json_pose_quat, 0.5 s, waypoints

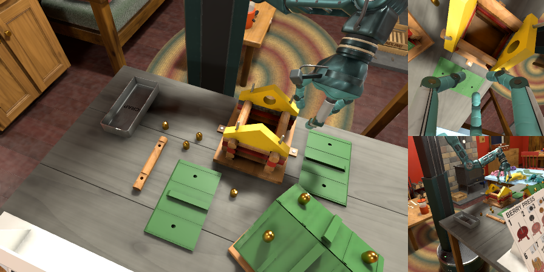R 474 142 147, -6 -6 -100, -89 46 2, 46, tips 0 -31 152, 27 16 153, -27 16 152. Base. Camera 818 -150 590, -56 8 -82, 10 99 2
{"arm": {"position": [0.474, 0.142, 0.147], "rotation": [0.040, 0.520, -0.853, 0.011], "gripper": 0.046, "thumb": [0.000, -0.031, 0.152], "index": [0.027, 0.016, 0.153], "middle": [-0.027, 0.016, 0.152]}, "base": [0.000, 0.000, 0.000]}

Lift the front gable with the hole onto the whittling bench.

{"arm": {"position": [0.385, 0.079, 0.165], "rotation": [0.003, 0.521, -0.854, -0.001], "gripper": 0.047, "index": [0.028, 0.015, 0.152], "middle": [-0.028, 0.016, 0.153]}}
